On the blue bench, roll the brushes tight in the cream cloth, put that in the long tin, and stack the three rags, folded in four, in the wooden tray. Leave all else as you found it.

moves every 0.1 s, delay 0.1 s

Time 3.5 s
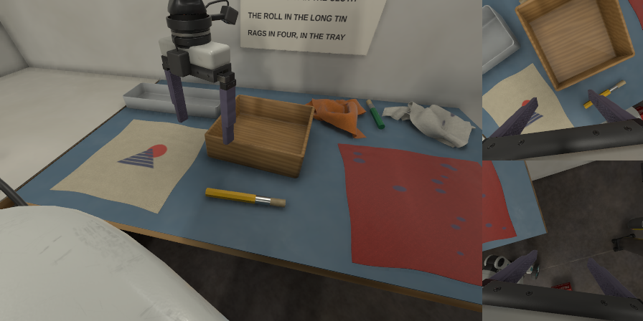C542 R656569238500600500579500439128e581499243 L480569351500600500579500439128e412500319 E537542

hold
E490494
E465478
E435459
E413445
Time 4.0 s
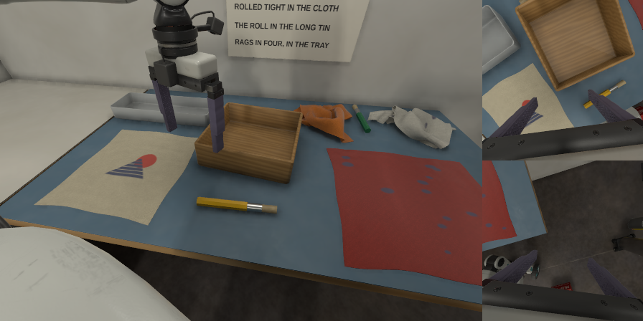C539 R655570250500600500584500446128e580500250 L470570349500600500584500446128e405501311 E532539

E410443
E429455
hold
hold
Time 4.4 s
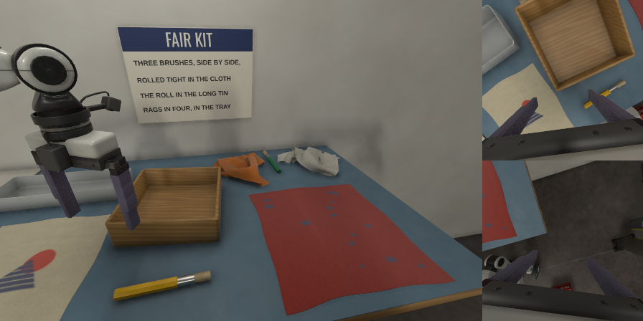C526 R638575302500600500598500478128e568505275 L430575330500600500598500478128e382506272 E512526

hold
hold
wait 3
R500499500 L500499500
R500495500e500495500 L500495500e500495500
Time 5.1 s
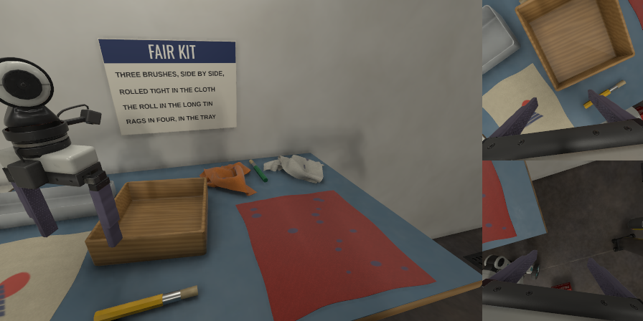C525 R635576307500600500598500482128e566505278 L427576327500600500598500482128e381506267 E510525

R500488500e500488500 L500488500e500488500
R500483500e500482500 L500483500e500482500
R500479500e500479500 L500479500e500479500
R500474500e500478499 L500474500e501477500
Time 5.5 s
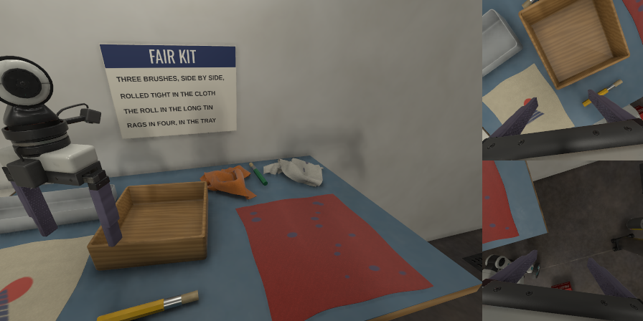C525 R635575307500600500598500482128e566505278 L426575327500600500598500482128e381506267 E510525

R500474500e500478499 L500474500e501478499
R500478499e500480500 L500478500e500480500
R500481500e500480500 L500481500e500480500
R500481500e500480500 L500481500e500480500
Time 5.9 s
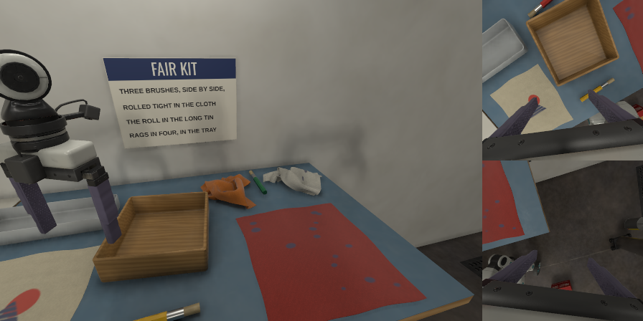C525 R635574307500600500598500482128e566505278 L427574327500600500598500482128e381506267 E510525

R500481500e500480500 L500481500e500481500
R500481500e500481500 L500481500e500481500
R500481500e500481500 L500481500e500481500
R500481500e500481500 L500481500e500481500
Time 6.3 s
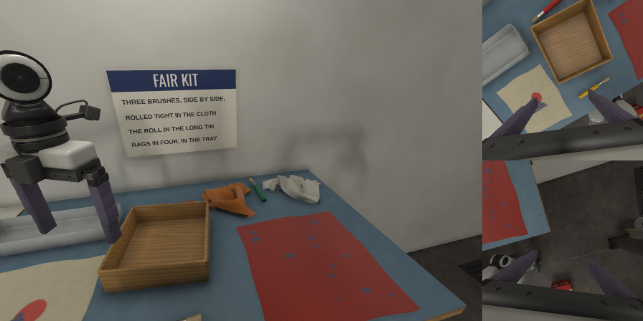C525 R635574307500600500598500482128e566503277 L427574327500600500598500482128e381504267 E510525

R500482500e500481500 L500481500e500481500
R500481500e500481500 L500481500e500481500
R500482500e500481500 L500482500e500481500
R500482500e500481500 L500482500e500481500
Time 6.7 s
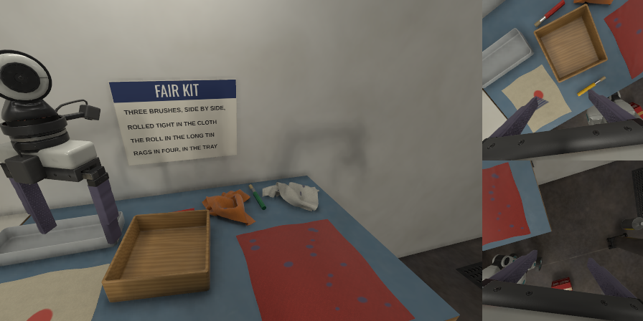C525 R635574307500600500598500482128e566505277 L427574327500600500598500482128e381506267 E510525

R500483500e500481501 L500483500e499482500
R500486500e499482502 L500486500e499482501
R500492500e499488501 L500493500e499488501
L500498500
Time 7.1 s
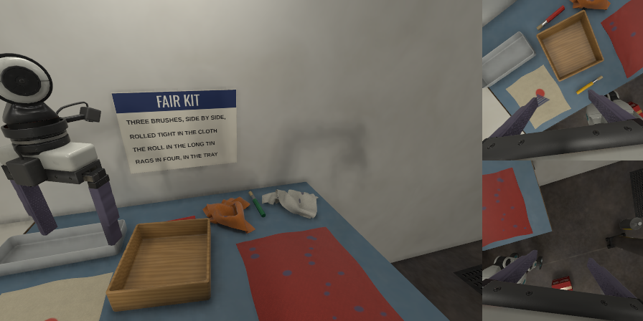C525 R635576307500600500598500482128e566505278 L427576327500600500598500482128e381506268 E510525

hold
hold
L500499500
hold
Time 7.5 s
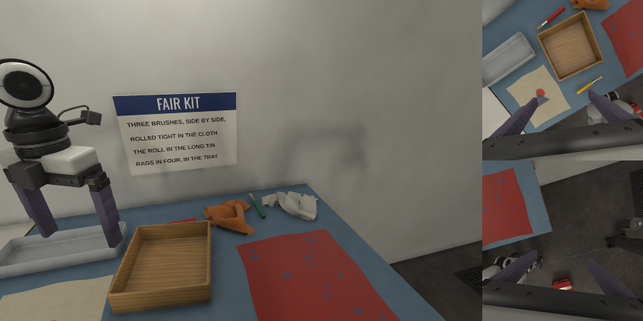C525 R635576307500600500598500482128e566505278 L427576327500600500598500482128e381506267 E510525

B502500503
B507500514
B515500529
R498500503 L499501501 B522501544
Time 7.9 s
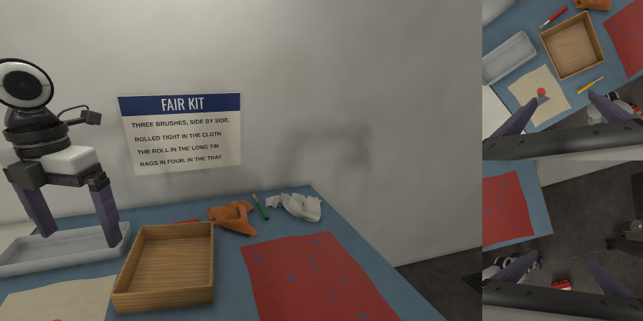C525 R635576307500600500598500482128e567505277 L426576327500600500598500482128e381506269 E510525

B529502555
L498500500 B533502563
B534502567
B534502567
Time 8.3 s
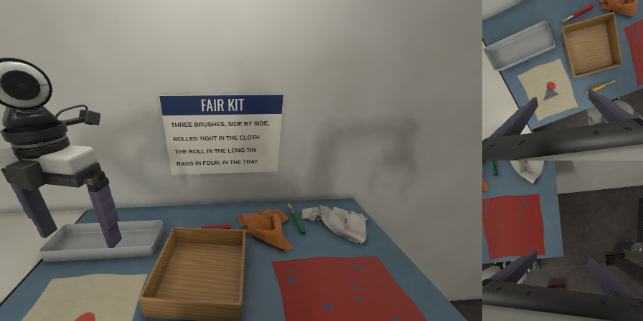C525 R635576308500600500598500482128e567505274 L426576327500600500598500482128e382506268 E510525

B532502562
B527501554
B521501542
L501499499 B513501527
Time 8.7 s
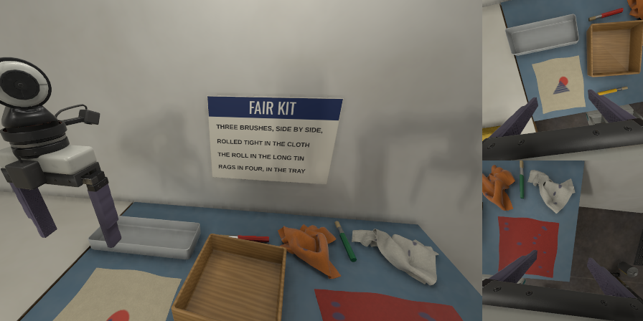C525 R635576308500600500598500482128e567505275 L426576327500600500598500482128e381507267 E510525

B505500511
R501500497 L501499500
R502500497 L502499499
hold
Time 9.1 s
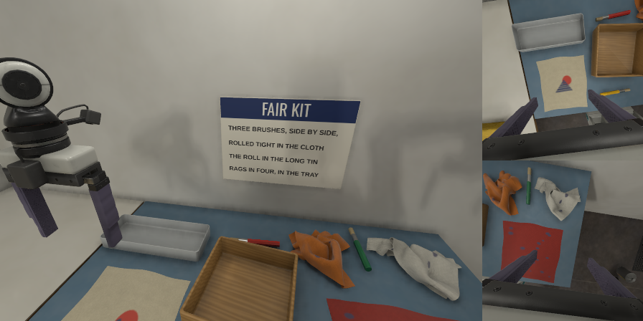C525 R635576307500600500598500482128e566505278 L426576327500600500598500482128e381506268 E510525

hold
hold
hold
E500502
E493517
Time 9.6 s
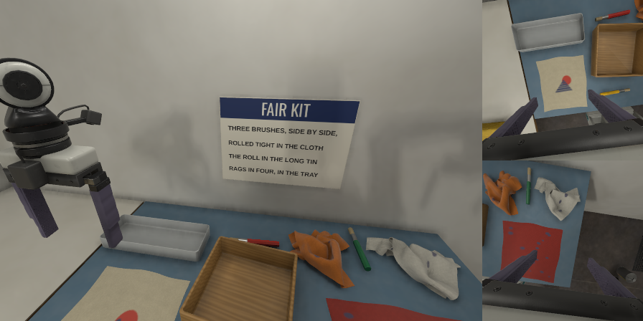C525 R635576307500600500598500482128e566505278 L427576327500600500598500482128e381506267 E510525

E481543
E469570
E464582
E469572
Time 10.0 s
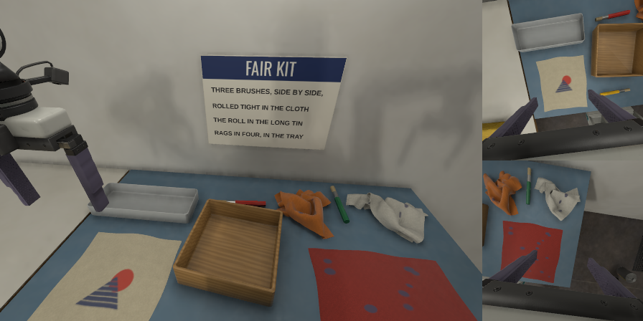C536 R628572320500600500600500490128e562501284 L418572321500600500600500490128e378502258 E505536

hold
hold
hold
hold
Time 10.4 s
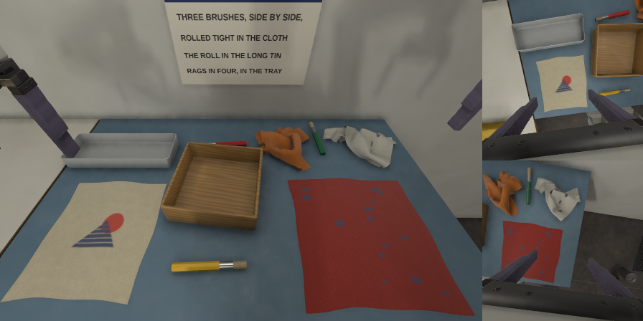C548 R620568332500600500600500499128e557497291 L411568316500600500600500499128e376498249 E500548

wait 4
R501500499
R504501498499500499500
R507502496499500498500
R509503494498499498500e500506504
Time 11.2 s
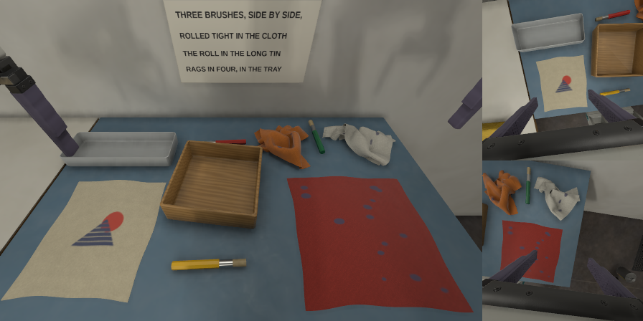C548 R620568332501600500600499499128e557497292 L411568316500600500600500499128e376498249 E500548

R512503491497499497500e500509505
R515503490497499496500e500510505
R517503488497498496500e500511506
R519503486496498495500e501512507
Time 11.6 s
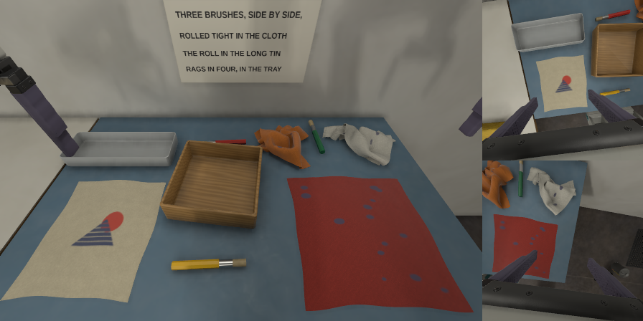C548 R626569328505600496600495500128e557500293 L411568316500600500600500499128e376498249 E500548

R522503483494498494500e501515507
R524501482494497493500e501517507
R525499481493496492500e500519508
R525497479492496492500e500520508
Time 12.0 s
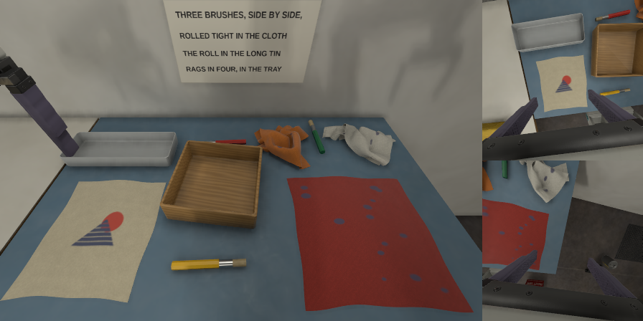C548 R635570321514598489599486505128e558507296 L411568316500600500600500499128e376498249 E500548

R526495478491495491500e501522508
R526492478490494491500e502525508
R525488478490494490500e502526508
R525485479489493489500e501528507
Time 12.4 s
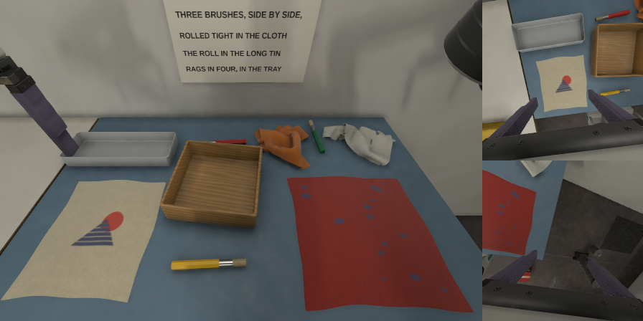C548 R647567311528593477596475516128e559516300 L411568316500600500600500499128e376498249 E500548

R523482480487492489500e499529505
R520479482485491489500e499531504
R517475485484490489500e499534503
R514472489483489489500e500535503
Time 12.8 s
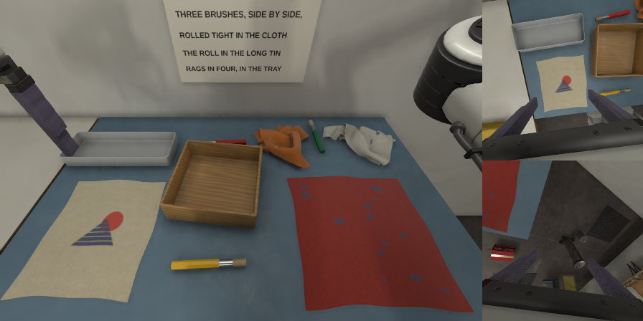C548 R657559302546581465588465533128e559529302 L411567316500600500600500499128e376498249 E500548

R510470494481489488500e500537500
R505469500480488488500e499538498
R499469506478487489500e500539496
R493469511477487489500e500539494
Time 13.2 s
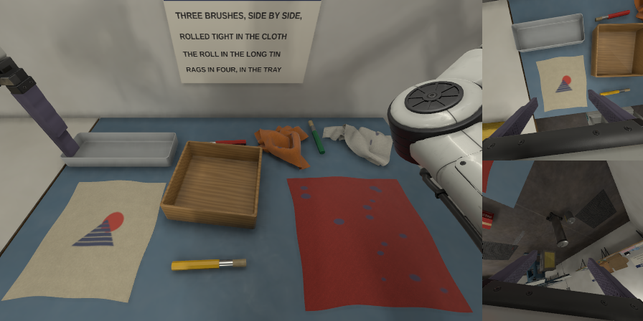C548 R661546300566560455573464558128e559545303 L411568316500600500600500499128e376498249 E500548

R488470517476486489500e500540491
R482474524474485489500e499541488
R475478529472485489500e499541486
R468483534470485489500e500541483
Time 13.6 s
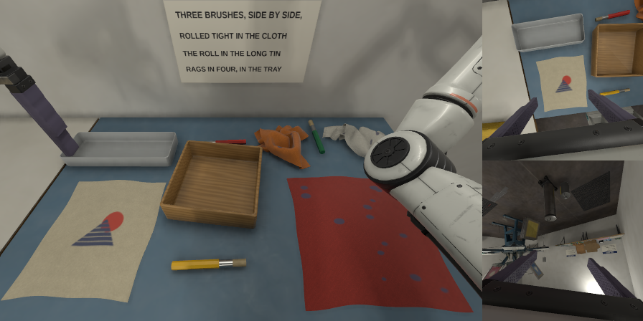C548 R656533307584530454552481583128e558563299 L411568316500600500600500499128e376498249 E500548

R463488538467485488500e501541479
R462491541461485486500e505542475
R464489541453487482500e513543470
R468484540448491477500e521540467
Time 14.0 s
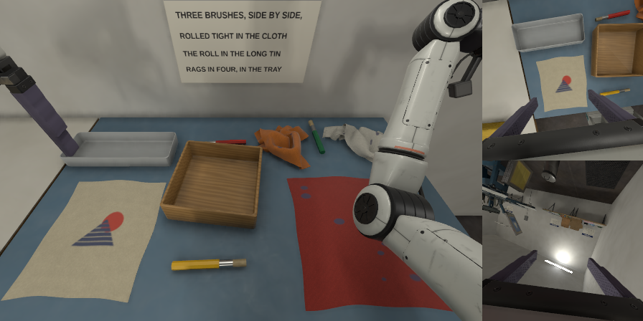C548 R640527324595492471530521593128e559581289 L411568316500600500600500499128e376498249 E500548

R472480538447496472500e528534467
R473478538447502467500e533527467
R470479539448506462500e537521466
R464483539451509458500e541515466
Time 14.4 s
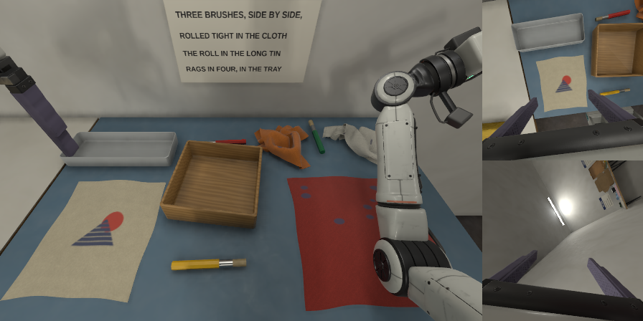C548 R626520342583444504545571554128e570597275 L411568316500600500600500499128e376498249 E500548

R458491539454511455500e544509467
R453501539459511453500e546502468
R450510537464508452500e546495471
R448518535469503454500e545488475
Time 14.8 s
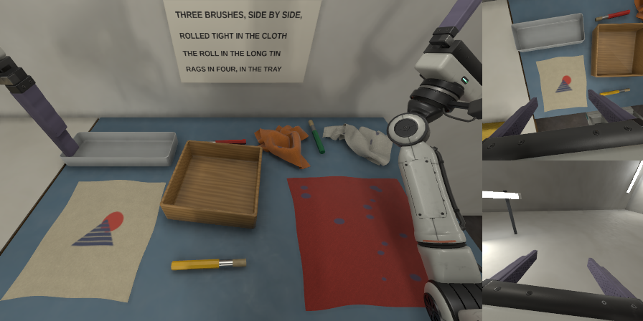C548 R608516360539420546591542497128e588601260 L411568316500600500600500499128e376498249 E500548

R445525532473497458500e543481482
R442531530475490466500
R440536528474483476500
R439540525473480485500
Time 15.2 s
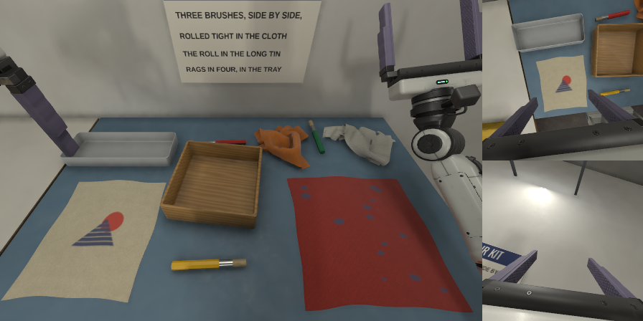C548 R583529375489439579598478497128e605595252 L411568316500600500600500499128e376498249 E500548

R442546521471480491500
R445550517469482496500e511477519
R451552512467486499500e507478521
R460552506467490499500e504477522
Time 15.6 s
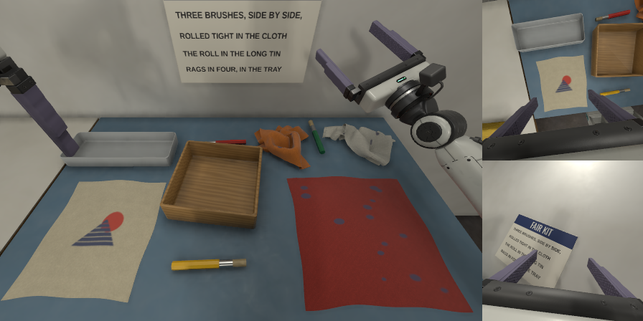C548 R556550384457481588588471537128e612585258 L411568316500600500600500499128e376498249 E500548

R469551501468494499500e503477521
R478550498469497498500e502477520
R489548495471501496500e501478518
R498544492473505495500e501478516
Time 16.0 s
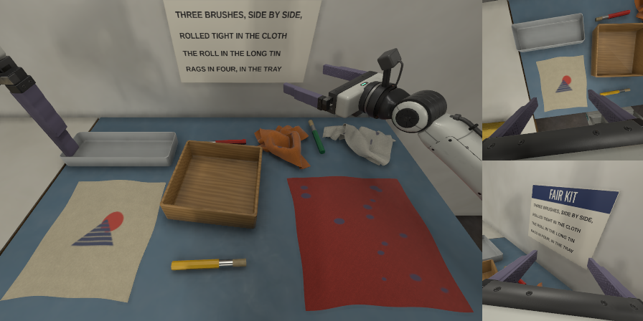C548 R542573386448524582584494555128e613575267 L411567316500600500600500499128e376498249 E500548

R506540491475507495500e501479514
R513535490477509494500e500481512
R518531489480511494500e500482511
R522526489482512493500e500484509
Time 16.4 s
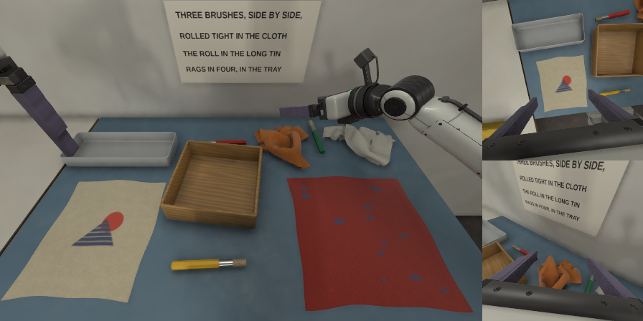C548 R544592381460558571589507545128e613567273 L411568316500600500600500499128e376498249 E500548

R525521490484512493500e500484508
R524517490487512494500e500484507
R524514490489512494500e501486505
R524510491491511494500e500488505
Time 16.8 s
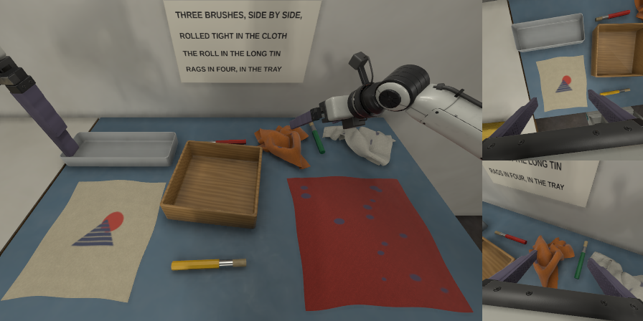C548 R554602377478577561596507525128e614560276 L411568316500600500600500499128e376498249 E500548

R522507492493510494500e500490504
R519505493494509495500e500491503
R516504494495507496500e500493502
R513502496496506497500e499496502
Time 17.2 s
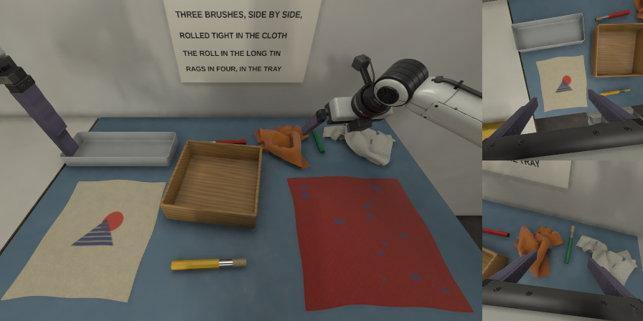C548 R564605373494584553600501509128e614555278 L411567316500600500600500499128e376498249 E500548

R509502497498504498500e500497501
R504501498499502499500
R502500499
hold
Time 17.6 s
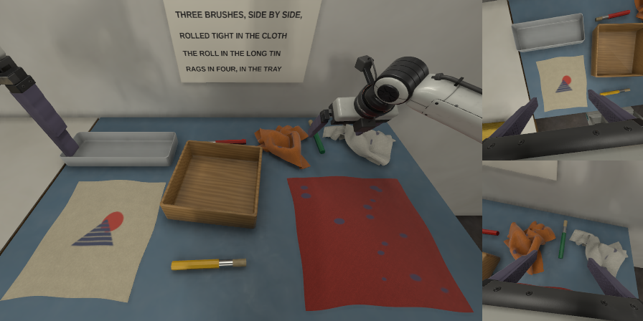C548 R569606371501586550600498502128e614553278 L411567316500600500600500499128e376498249 E500548

hold
R500509506500501500477
R500518511500501500460
R499521513500500501460
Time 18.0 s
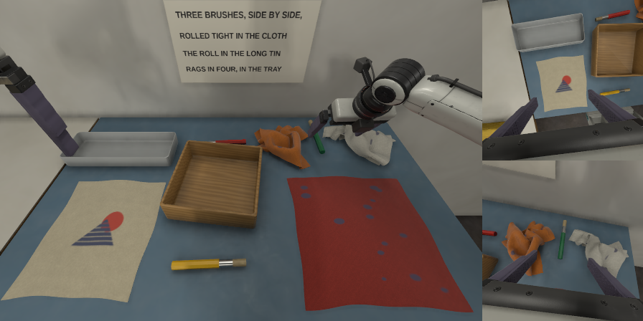C548 R569609373501587550600498501128e613554279 L411567316500600500600500499128e376498249 E500548

R500519513500500501460
R500517511500501500460
R500516510500501500460
R500516510500501500460
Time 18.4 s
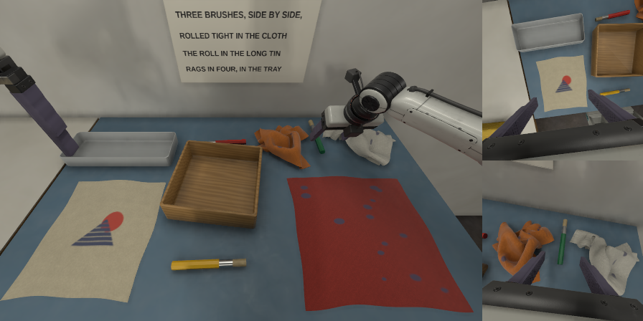C548 R569617378501587550600499501088e609557281 L411567316500600500600500499128e376498249 E500548

R500515509500500500460
R500513507501500500478
R500512507501500500495
R500512507
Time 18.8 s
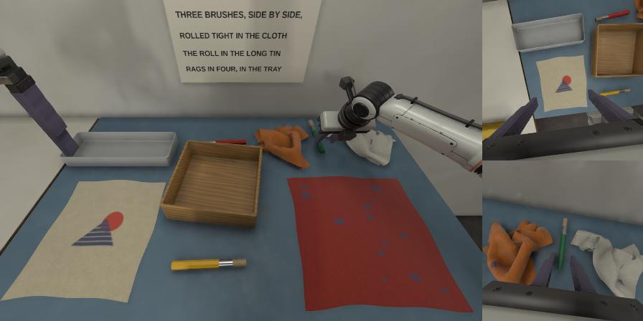C548 R569624382501587550600499500037e606560283 L411567316500600500600500499128e376498249 E500548

R500511506
R501510505
R500510505
R499509505
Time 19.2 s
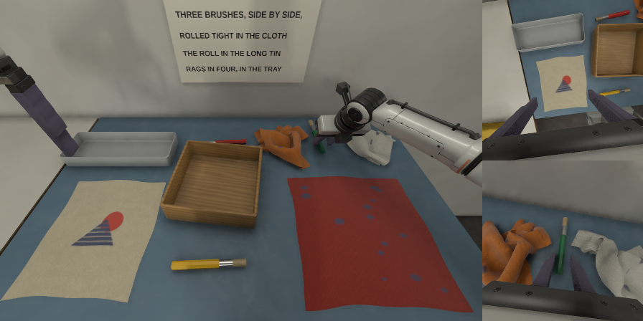C548 R569628385501587550600499501037e603562285 L411567316500600500600500499128e376498249 E500548

R500507504
R500504502
hold
hold
hold
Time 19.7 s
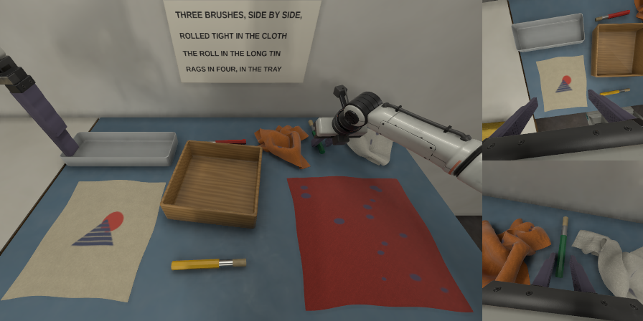C548 R569631386501587550600499501037e601563285 L411567316500600500600500499128e376498249 E500548

R500501501500500500497
hold
R500501501500500500497
R500501500500500500497
R500501500500500500497
hold
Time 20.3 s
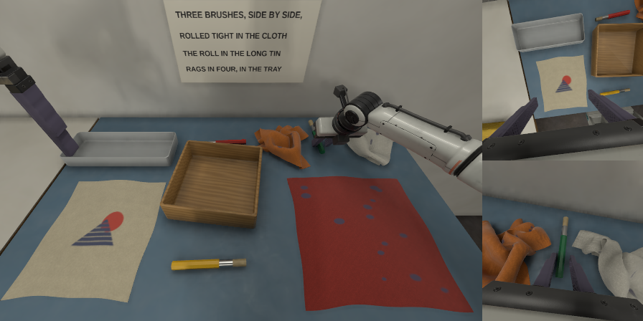C548 R569631386500587550600499501033e601563285 L411567316500600500600500499128e376498249 E500548

R500501500500500500497
R500501500500500500497
hold
R500501500500500500497
hold
R501501500499500499497
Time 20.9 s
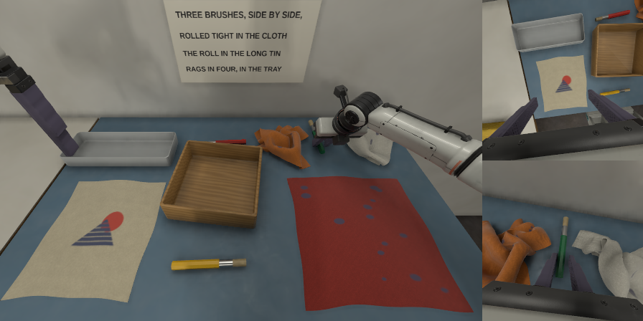C548 R569631386500586550600499501027e601564285 L411567316500600500600500499128e376498249 E500548

hold
R501501500500500500497
hold
R501501500500501500497
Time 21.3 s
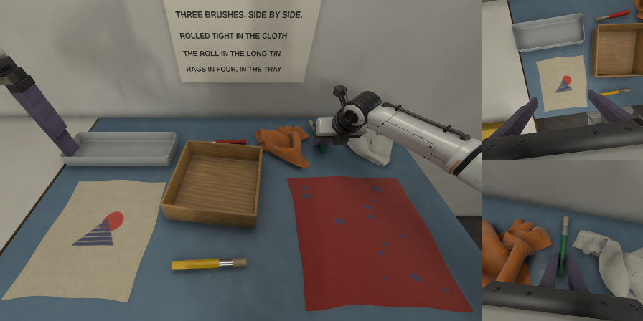C548 R569631386500587550600499501022e601564285 L411567316500600500600500499128e376498249 E500548

hold
R500501501500500499497
hold
R500501500500500500497
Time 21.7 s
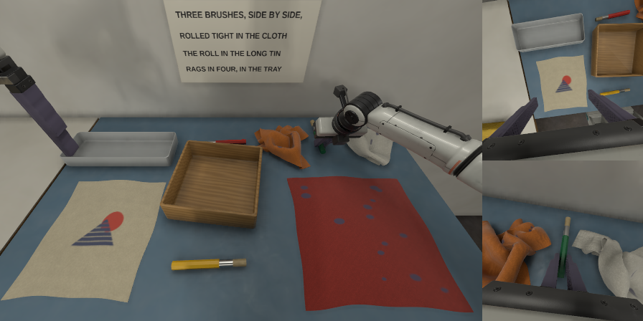C548 R569631386501587550600499500017e601564286 L411567316500600500600500499128e376498249 E500548

hold
R500501500500500500497
R500501501500500500497
R500501501500500500497
R500501501500500500497
R500501500500500500497
R500501500500500500497
R500501500500500500497
R500495499500500500497e502494501
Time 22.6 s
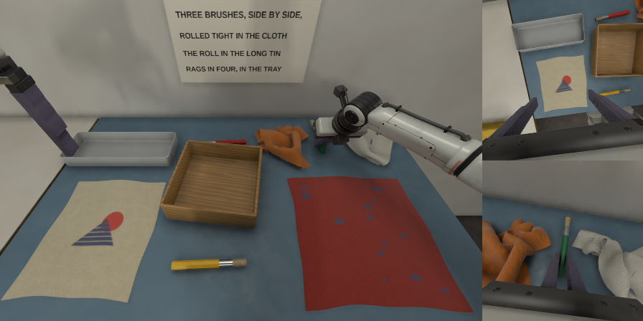C548 R569631386501587550600499500017e601564285 L411567316500600500600500499128e376498249 E500548

R500483496500500500497
R500474495500500500497
R500473493500500499497
R499476493500500500497
